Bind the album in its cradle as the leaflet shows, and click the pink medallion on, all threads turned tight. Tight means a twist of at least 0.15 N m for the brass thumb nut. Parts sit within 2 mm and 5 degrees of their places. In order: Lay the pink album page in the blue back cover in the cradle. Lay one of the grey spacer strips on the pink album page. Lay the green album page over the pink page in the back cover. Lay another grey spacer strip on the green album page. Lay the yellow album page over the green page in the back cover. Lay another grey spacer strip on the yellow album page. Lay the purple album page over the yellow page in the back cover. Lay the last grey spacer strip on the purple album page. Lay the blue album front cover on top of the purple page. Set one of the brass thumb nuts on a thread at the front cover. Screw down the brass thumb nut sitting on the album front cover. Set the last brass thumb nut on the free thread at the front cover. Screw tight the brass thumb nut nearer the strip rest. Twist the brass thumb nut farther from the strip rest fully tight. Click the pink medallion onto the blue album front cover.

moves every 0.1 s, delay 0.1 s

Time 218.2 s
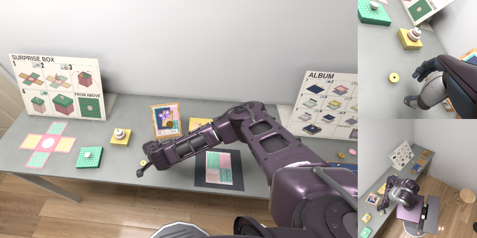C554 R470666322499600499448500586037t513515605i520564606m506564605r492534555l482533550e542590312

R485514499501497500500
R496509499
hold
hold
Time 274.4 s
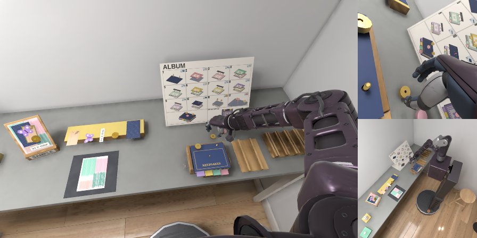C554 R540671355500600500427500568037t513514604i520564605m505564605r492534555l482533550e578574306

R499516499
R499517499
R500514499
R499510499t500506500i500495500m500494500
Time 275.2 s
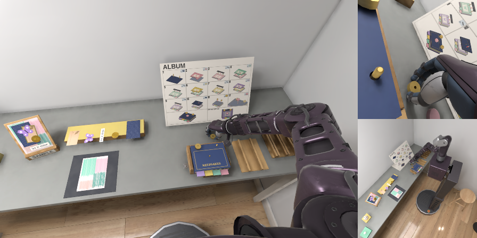C554 R540680355500600500427500568019t513523605i520554605m505555606r492534555l482533550e575583304

R500500499t501517494i499495498m500493496r500500497l501500498
Rt502520493i499491497m500490496
Rl501500498
R499498499t501514495i499493498r500500498l501500498
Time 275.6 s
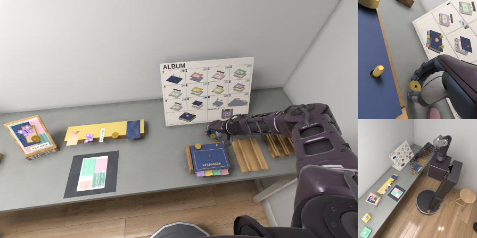C554 R540680355500600500427500568016t513526603i520554604m505556605r492534553l483533548e575583304

R499492499t500511497i499495499m500491497r500500498
R500485499501500500500r500500498l500500498
R503477500504501499500r500500498l500500498
R507470500507502498500r500500498
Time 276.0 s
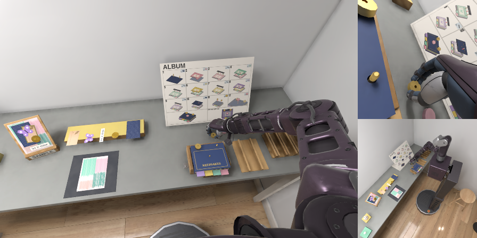C554 R541676355500600501427499568017t513525604i520554605m506555605r492534551l483533546e576580305

R513463497512503496500
R516459491515502495500t500513496m499493498r499501498l500501499
R507464477508497497500t500514496
R494472465497492500500t500516495i499494499m499491497l500501499
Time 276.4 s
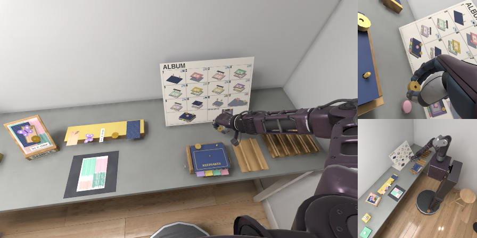C554 R546659352506598518428492569017t513525604i519554605m505555605r492535548l482533544e592569296

R485482460489490503500t501518494i499493498m500490496r500501499l500501499
R483489463486490504500t501518493i499491497m500489495
R487496472489492503500t501519493i499490497m500487495r500501499l500501499
R493500482493495502500r500501499
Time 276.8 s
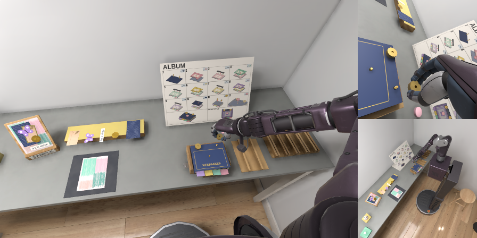C554 R540654337501600504420498560016t513526604i520553605m505555605r492535547l482535543e594559297

R496502491496497501500t500516495i499492498m500489496
R498501497t500513496i499495499m500491497
R499500499
Rt500514496
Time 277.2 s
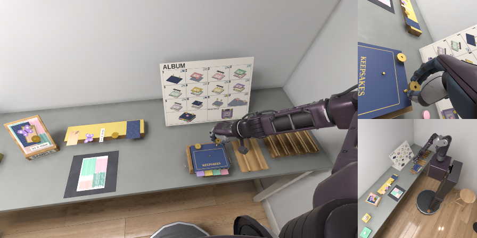C554 R539654335500600500418499557016t513525604i520553605m506555605r492536547l482535543e593559298

R499500499t500513496
R499505499t500511497i500495498m499492497
R499509498t500510497i500496498m499493497
R499510498t500509498i500497499
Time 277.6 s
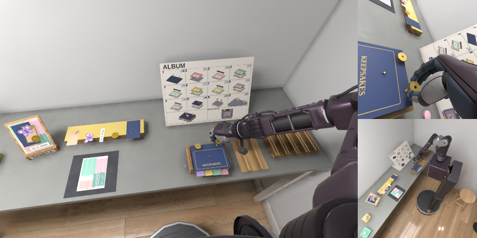C554 R540656335500600500418500558017t513525604i520553605m505555605r492536547l482535543e593559298

R499509499m500494498
R499508499i499498500
R499507499t499509497m500495498
R499504499t499508498
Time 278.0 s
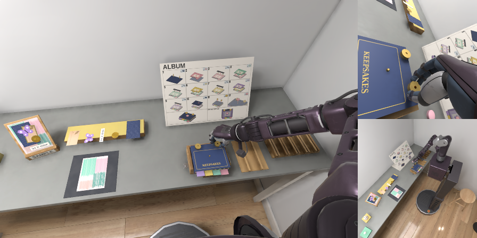C554 R539660334500600500418500557017t513525604i520553605m505555606r492536547l482535543e592563298

R499502499500504500500m500494498
R498502500500523500500t500510498i500497499e508512488
R499501500500545500500t500511497i500496499m500493498
R500500500500556500500t502512497e504525486
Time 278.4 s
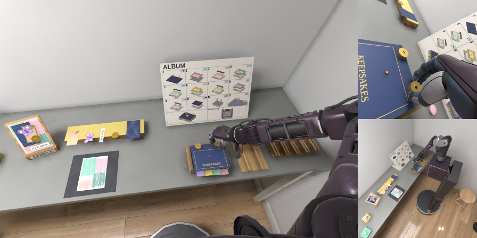C554 R539660335500600500439500580017t511524604i520552605m505555605r492536547l482535543e594568294

R500501500500559500500
R499501501500559499500m500492497
R499501500500556499500e477523512
R500501499500537499500
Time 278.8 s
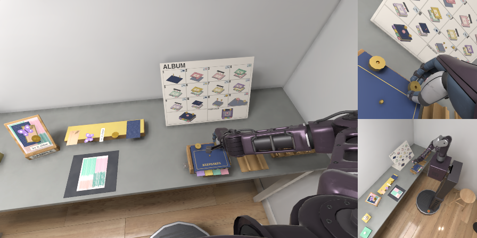C554 R539660335500600500517500599017t512525604i520553605m505555605r492536547l482535543e589578295

hold
hold
hold
Rt500505499i499498500m500496499
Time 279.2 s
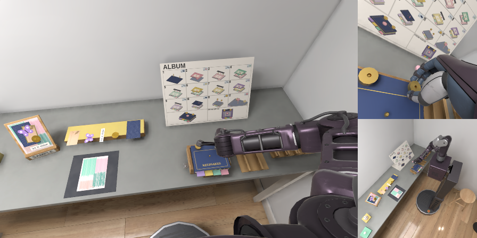C554 R539660335500600500529500596017t513525604i520553605m505555605r492536547l482535543e587580296

Rt499500500i500499500m500499500
Rt500498500i500502500m500502500
Rt500496500i500504500m500504500
Rt500496500i500504500m500504500
Ri500503500
Ri500502500m500501500r500499501l500500501
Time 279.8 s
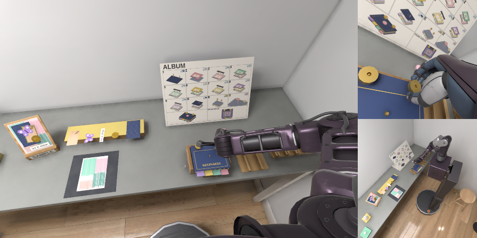C554 R539661335500600500529500596025t513521604i520557605m505559606r492536547l482535543e587580296

Rt500499500i500502500
R499499500500488500500r500498505l500498504
R499498501500466500500r500499504l500499503
R500497501500449500500l501499505
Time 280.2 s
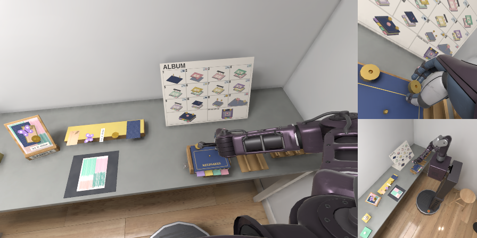C554 R539660335500600500517500599027t512520604i520559605m505560606r492534550l482534545e588579296

R500498500500443501500r500500502e518474493
R500499499500441501500l501499503
R498500499500441500500r500500502l500500501
R497499499500442501500l500500501
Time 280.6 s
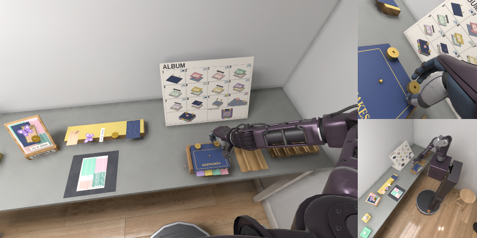C554 R539660335500600500441500580028t512519604i520559605m505560606r492534553l482533549e594570293

R498498501501442501500r500500502l500500501e470473536
R500497502501442500500e468484531
R500498500500440499500e472501522
R501500498499441499500r500500501e476514514
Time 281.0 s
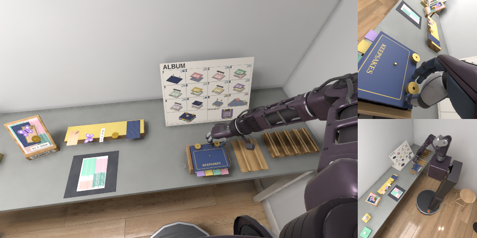C554 R539660335499600501400499499029t513519605i520559605m505560606r492534555l482533550e583561307

R501501498499441499500e475524512
R501500499500441499500i500494500m500494500e473525510
R500500499500442498500
R500500499500455499500m500494500
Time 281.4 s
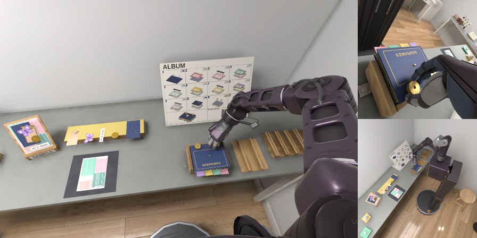C554 R539660335499600501426500432026t513519605i520557606m505557606r492534555l482533550e575568310

R498499499500476499500t500505499i499499499m500499499
R499500499500506499500t501509498i499497499m500498498r500500498l500500499
R500500499500534500500t501513497i499495498m500496497l500500498
R500500498500552500500r500500497l501500498
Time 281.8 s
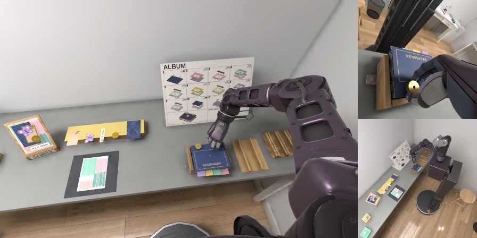C554 R540660335500600500441500420019t512522604i520554605m505554604r492534554l482533550e569571313

R500500498500558500500i499495499m500496499l501500498
R499499498500559500500t503510498i499495499r500500498l501500498
R498499499500559501500r500500498
R498499499500559501500r500500498l500500498
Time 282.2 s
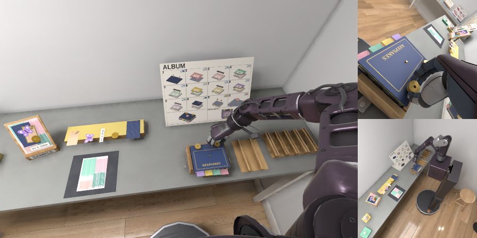C554 R539660335501600500401501488018t511523604i520554605m505554604r492534552l483533547e583568305

R498499499500560501500
R498499500500559501500r500500498l500500498
R498499500501559500500e504501496
R498500499500559500500e507516489
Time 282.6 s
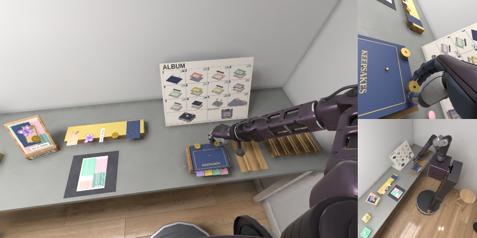C554 R539660336499600500425499566018t511523604i520553605m505553604r492534550l482533545e590563300

R500500498499558499500t504512497r500501498l500501499
R500500498499559499500l500501499
R500500499500559499500t504510497
R499499499500546500500t501505499i500497499m500498499
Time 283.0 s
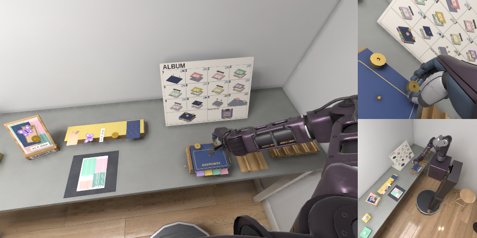C554 R539660335500600500498500600018t512523604i520554605m505553604r492535548l482534544e589570299

R499499499500525500500t499500500i500499500m500499500r500499501l500499501
R499499499t499498500i500502500m500502500
Rt500496500i500504500m500504500
hold
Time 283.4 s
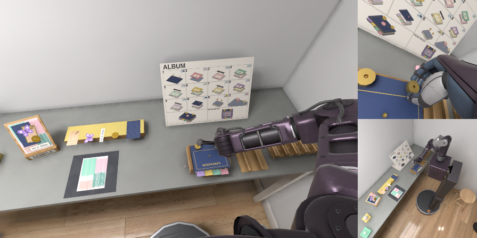C554 R539660335499600500530500595021t511521604i520555605m505555605r492534549l482533545e585575301

Rt500498500i500503500m500503500r500500501
Rt501499500i500502500m500502500r500500503l500500501
hold
Rm500501500r500499503l500500503
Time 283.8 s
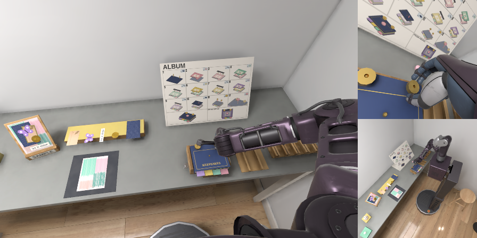C554 R539660335500600500530500595027t512519604i520559605m505558605r492533551l482533545e585575301

Rr499501503l500500503
Rr499501503
Rr500500502
Rr500500502l500500501
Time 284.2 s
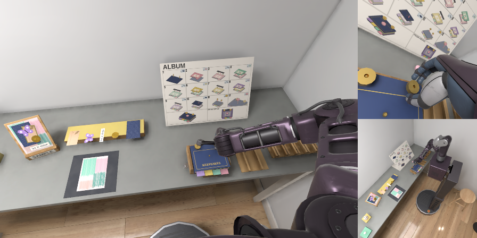C554 R539660335500600500530500595028t512519604i520559605m506559605r491534554l482533548e585575301

R499500499500488499500l501500501
R499500499501466499500
R500500499501448500500l501500501e521481488
R500499499500442500500l500500501
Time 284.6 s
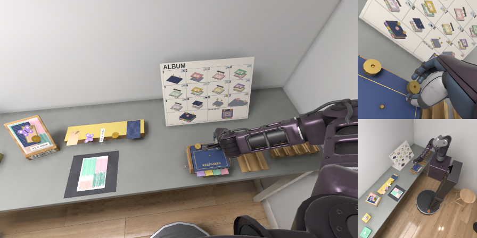C554 R539660335501600500499500600028t512519604i520559605m506559605r492534555l482533549e588573299

R500499498499442500500
R499499499500441500500
R498499500500441501500
R498499500500441501500
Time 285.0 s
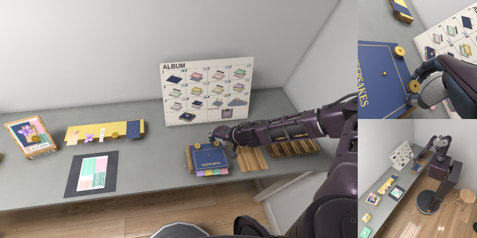C554 R539660335501600501425500566028t512519604i520559605m506559605r492534556l482533550e592565297

R499498500500442500500e480498519
R499499499500442499500e481512514
R501500498499442499500
R501500498499443499500
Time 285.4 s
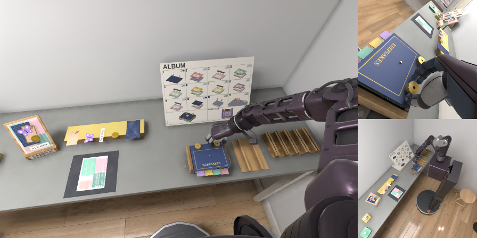C554 R539660335500600501401500488028t512519604i520559605m506559605r492534556l482533550e585564304

R499499499499442499500t500504500i500495500m500496500e465516518
R498499499500442499500
R499500498499455500500t500504500i500495500
R499499499499476500500t500504500i500497500m500501500
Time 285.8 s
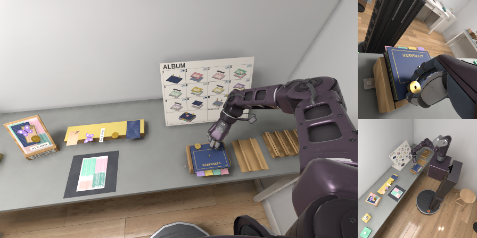C554 R540660335500600501441501419021t513522604i520555605m505556605r492534556l482533550e572570311

R499500498500506500500t501500500i499500500m500501500
R499500498501534500500t500504499i499498499m500498499r500500499l500500499
R499500498500551500500t500505499i499497499r500500497l500500498
R499499499500558500500i500498499
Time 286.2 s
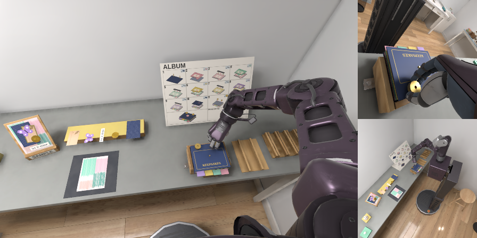C554 R540660335500600500426500432020t513523604i520554605m506556605r492534555l482533550e572570311

R498499500500559500500t501505499i500498500m500497500l501500498
R498499500501560500500t502506498i500497499m499496499r500500498l501501498
R499499500501559501500t502507498i499496499m499495499r500500498
R499499500501559501500t501508498i499495499r500500498l500500498
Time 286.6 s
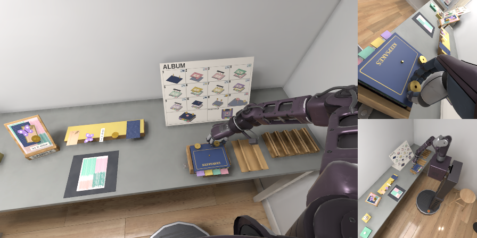C554 R539660335501600500400501510018t513524604i520553605m505556605r492534552l482533547e587567302

R498498501500558501500t501509498m500494498r500500498l500500498e505489498
R498498501501558501500r500500498
R501500500500558499500t501511497i499495498r500500498l500500498e506515490
R501500500500558499500t500512497m500494498r500501498l500501498
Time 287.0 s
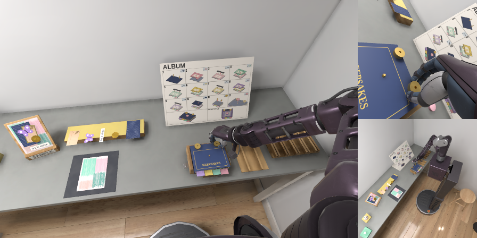C554 R539660335499600500440499580018t513523604i520552605m505555605r492534550l482534545e591563300

R502500500500559499500
R500499500501558499500
R500499499501546499500t500506499i500497500m500497499
R501499499500523499500t500499500i500499500m500499500r500499501l500499501
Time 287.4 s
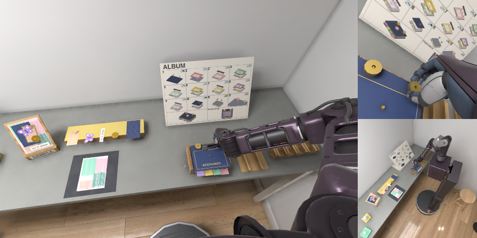C554 R539660335500600500519500598017t513524604i520553605m505555605r492535548l482535543e588573299

R501498500t501497500i500502500m500502500
Rt500496500i500504500m500503500
R500499499501500500500
hold
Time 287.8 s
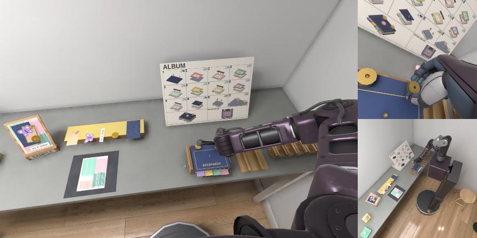C554 R540660335500600500530500595023t513521604i520556605m506558605r492534549l482534544e585575301

Ri500502500r500500501l500500501
Ri500502500m500501500r500500503
Ri500502500l501499504
hold
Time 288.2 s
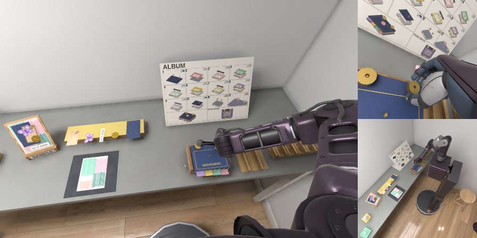C554 R539660335500600500530500595026t513520604i520558605m506559605r492533551l482534545e585575300

Ri500501500r500500502
Rl500500502
Rr500500502
R499500500500488500500r500500502e505493499
R499500500500466500500l500500501
